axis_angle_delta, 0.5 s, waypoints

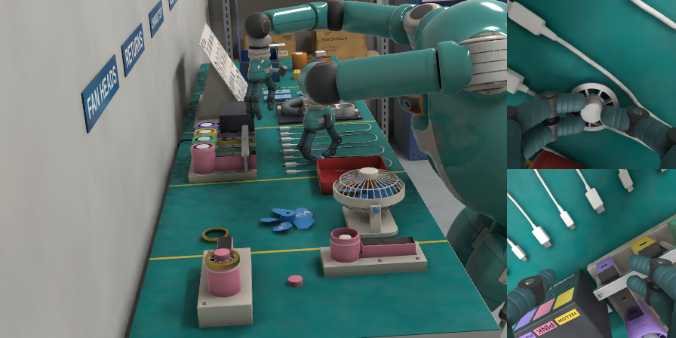R 508 -298 115, -1 0 -100, 50 87 0, 70, tips 0 -44 144, 12 43 145, -12 43 145. L 366 -162 7, 1 1 -100, -87 -50 -1, 12, tips 0 17 129, 12 -13 131, -12 -13 131. Base. Camera 540 1657 661, 0 -94 -34, -100 2 -6

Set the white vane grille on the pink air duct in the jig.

right position: 0.0 0.0 0.0; gripper: 6.9; thumb: 0.0 0.0 0.0; index: 0.0 0.0 0.0; middle: 0.0 0.0 0.0
left position: -0.1 1.6 4.2; rotation: 0.00 0.00 1.00 4.9; gripper: 0.0; thumb: 0.0 -0.3 -0.1; index: 0.0 0.3 -0.2; middle: 0.0 0.3 -0.2
